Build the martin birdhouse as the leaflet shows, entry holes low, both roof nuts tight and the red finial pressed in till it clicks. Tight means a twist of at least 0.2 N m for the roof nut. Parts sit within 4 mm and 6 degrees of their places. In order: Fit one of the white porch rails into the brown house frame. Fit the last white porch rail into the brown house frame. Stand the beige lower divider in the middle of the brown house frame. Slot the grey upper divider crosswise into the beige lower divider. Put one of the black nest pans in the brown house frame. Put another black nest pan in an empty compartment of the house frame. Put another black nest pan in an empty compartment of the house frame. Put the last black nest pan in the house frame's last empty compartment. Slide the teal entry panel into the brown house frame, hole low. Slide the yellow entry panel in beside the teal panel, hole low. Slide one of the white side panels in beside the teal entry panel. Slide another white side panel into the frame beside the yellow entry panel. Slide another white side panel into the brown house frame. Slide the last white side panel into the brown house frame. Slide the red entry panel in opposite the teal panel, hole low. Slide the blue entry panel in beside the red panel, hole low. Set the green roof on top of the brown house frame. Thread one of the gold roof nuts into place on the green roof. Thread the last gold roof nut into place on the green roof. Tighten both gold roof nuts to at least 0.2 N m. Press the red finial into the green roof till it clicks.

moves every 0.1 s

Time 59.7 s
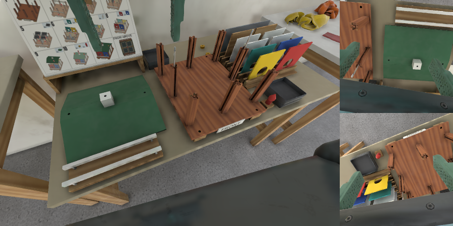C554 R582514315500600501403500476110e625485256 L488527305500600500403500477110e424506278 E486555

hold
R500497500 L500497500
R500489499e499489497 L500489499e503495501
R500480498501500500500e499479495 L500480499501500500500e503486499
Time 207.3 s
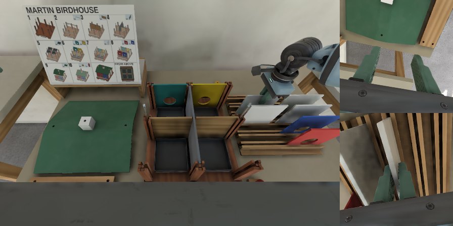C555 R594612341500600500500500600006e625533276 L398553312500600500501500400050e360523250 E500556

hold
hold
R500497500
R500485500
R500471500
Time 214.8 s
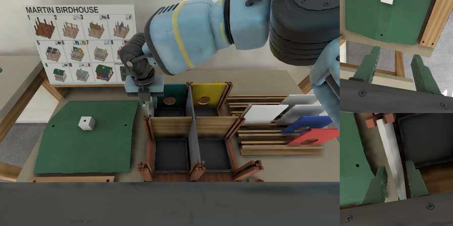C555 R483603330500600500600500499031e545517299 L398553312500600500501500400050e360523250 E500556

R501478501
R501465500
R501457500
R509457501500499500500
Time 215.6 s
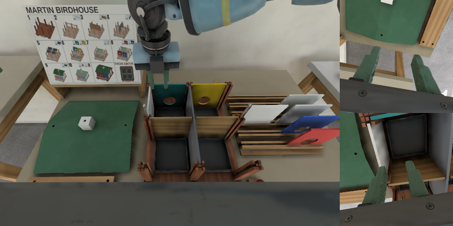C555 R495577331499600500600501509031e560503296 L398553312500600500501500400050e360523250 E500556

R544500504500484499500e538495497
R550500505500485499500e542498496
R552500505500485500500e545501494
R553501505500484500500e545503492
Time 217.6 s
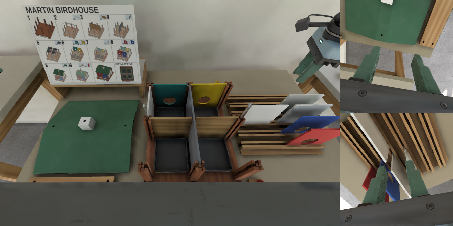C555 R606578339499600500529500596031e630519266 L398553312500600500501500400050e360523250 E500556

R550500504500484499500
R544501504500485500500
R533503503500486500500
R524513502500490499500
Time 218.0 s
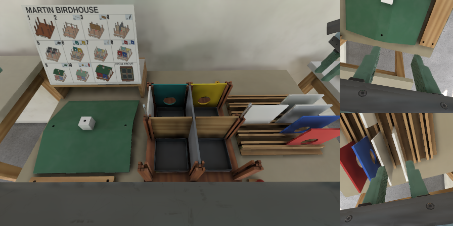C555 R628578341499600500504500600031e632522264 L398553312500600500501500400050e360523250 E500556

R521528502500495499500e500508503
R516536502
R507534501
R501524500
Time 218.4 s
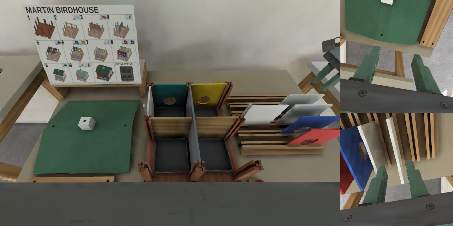C555 R635592341499600500499500600031e632527265 L398553312500600500501500400050e360523250 E500556

R500510500
hold
R500500500
hold
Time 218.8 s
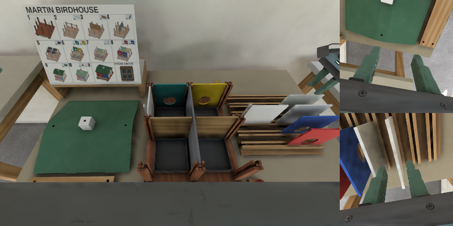C555 R635595341500600500500500600031e632528266 L398553312500600500501500400050e360523250 E500556

R500507500
R500519500
R500528500
R500531501
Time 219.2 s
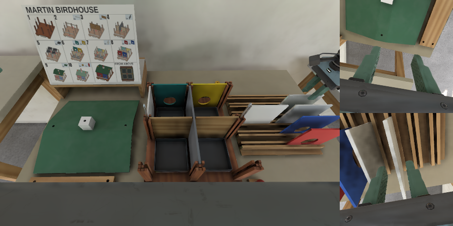C555 R635602341500600500500500600031e632531267 L398553312500600500501500400050e360523250 E500556

R500527501
R499520500
R499512500500500501500
R500505500
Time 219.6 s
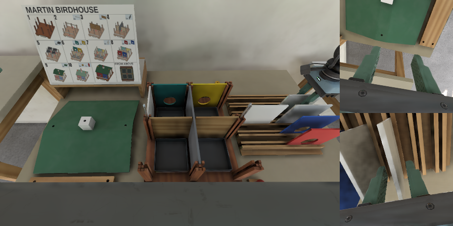C555 R635611341499600500500500600031e631535268 L398553312500600500501500400050e360523250 E500556

hold
hold
R500499500500500500470
hold
R500500500
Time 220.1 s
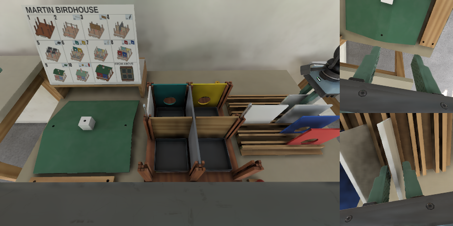C555 R635611341499600500500500600014e631535268 L398553312500600500501500400050e360523250 E500556

hold
hold
hold
R501493500
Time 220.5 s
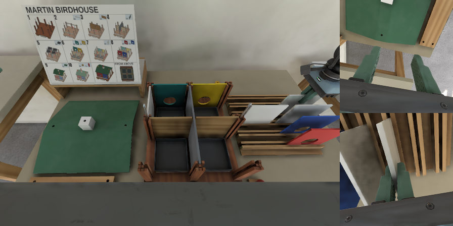C555 R635611341499600500500500600006e631535268 L398553312500600500501500400050e360523250 E500556

R501479500e501488497
R500464500
R499454500
R500450500
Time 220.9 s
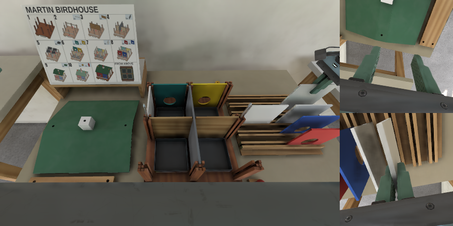C555 R635594341499600500500500600006e632529266 L398553312500600500501500400050e360523250 E500556

R501448500500501499500
R500447500
R499447500
R497448500e493478503
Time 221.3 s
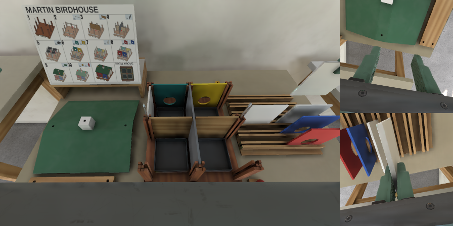C555 R635574341499600501500499600006e631521265 L398553312500600500501500400050e360523250 E500556

R492449500
R484453499499501500500
R477460498499504500500
R475470497500509500500
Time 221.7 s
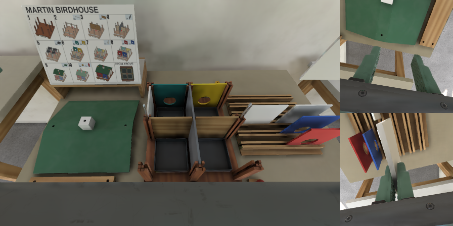C555 R627552341499600500505500600006e628513266 L398553312500600500501500400050e360523250 E500556

R478481497500514500500
R481489498500517500500
R480493498500518500500
R478494498500518500500
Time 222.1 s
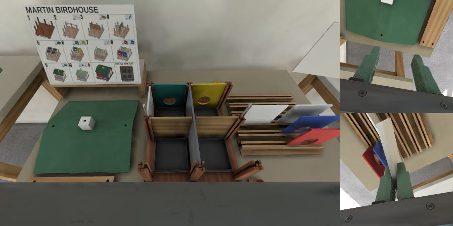C555 R618547339500600500530500595006e626509266 L398553312500600500501500400050e360523250 E500556

R477495498500518500500e496492499
R475496497500518501500e496491499
R473497497501518501500
R471499497500518500500
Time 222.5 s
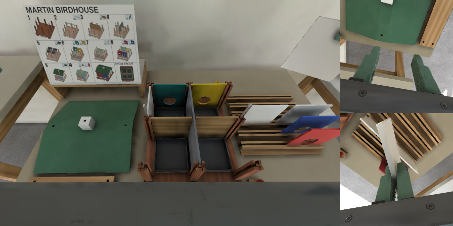C555 R606545338499600500556500583006e625506266 L398553312500600500501500400050e360523250 E500556

R470500497500518500500
R469500497500518500500
R469500496500518500500
R470500496500518500500
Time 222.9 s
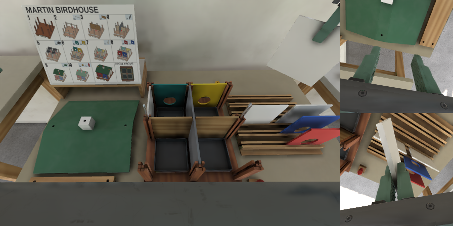C555 R593545337500600500576500565006e622504268 L398553312500600500501500400050e360523250 E500556

R470500496500518501500
R469500497500518501500
R469500497500518500500
R470500497500518500500e491498508
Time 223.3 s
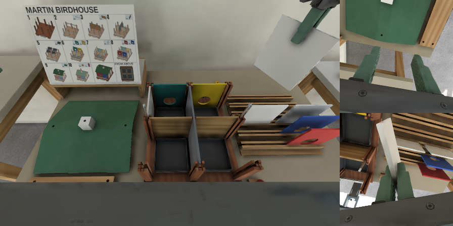C555 R581546336500600500590501544006e618501270 L398553312499600500501500400050e360523250 E500556

R473500497501518500500e492497506
R479501497500518500500
R485500498500518500500
R487501499500517501500
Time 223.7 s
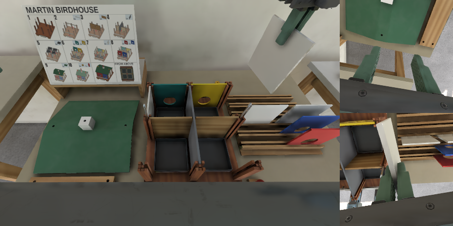C555 R570546335500600500599500514006e614500273 L398553312500600500501500400050e360523250 E500556

R486502498500516501500
R481510497500512500500e495505508
R472522497500506500500e493510513
R474530497
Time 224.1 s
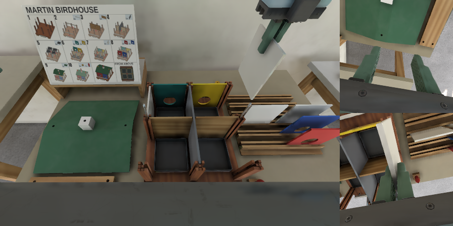C555 R562551334499600500600501500006e612501277 L398553312499600500501500400050e360523250 E500556

R486531498
R496523499
R500510500
R500502500
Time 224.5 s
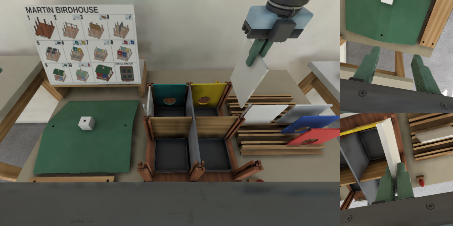C555 R558560334499600500600501500006e611504279 L398553312500600500501500400050e360523250 E500556

hold
hold
R500503494
R499506489
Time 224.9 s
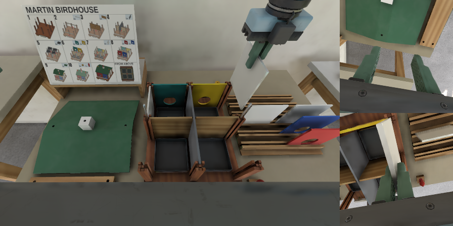C555 R558561332499600500600501500006e612505278 L398553312500600500501500400050e360523250 E500556

R500506491
R500506495
R499507498
R500507500
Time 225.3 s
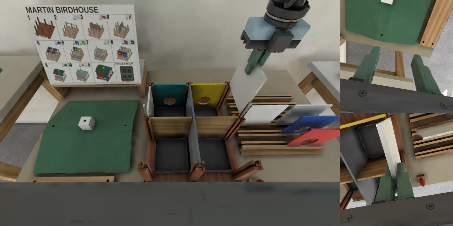C555 R558564330499600500600501500006e613506278 L398553312500600500501500400050e360523250 E500556

R500507500
R500508500
R500514500
R500523500500499501500
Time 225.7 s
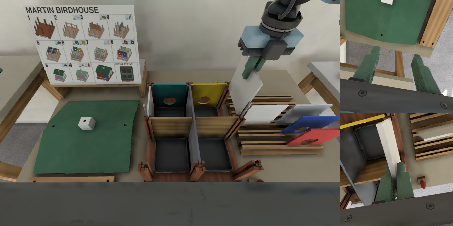C555 R558570330500600500600500500006e614508279 L398553312500600500501500400050e360523250 E500556

R500532500e501510504
R499537500
R499541499
R499542499
